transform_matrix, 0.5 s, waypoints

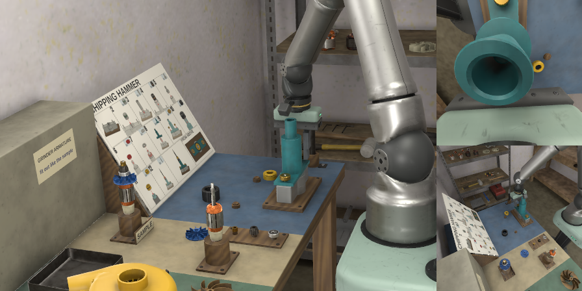R 335 -290 86, 0 0 -100, 100 0 0, 28. Camera -136 1357 757, 36 -86 -35, -93 -36 -7
matrix: 0.000 1.000 0.000 0.335 1.000 0.000 0.000 -0.290 0.000 0.000 -1.000 0.086; gripper: 0.028

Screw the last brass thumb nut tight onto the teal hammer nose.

matrix: 0.002 1.000 0.000 0.340 1.000 -0.002 0.000 -0.303 0.000 0.000 -1.000 0.086
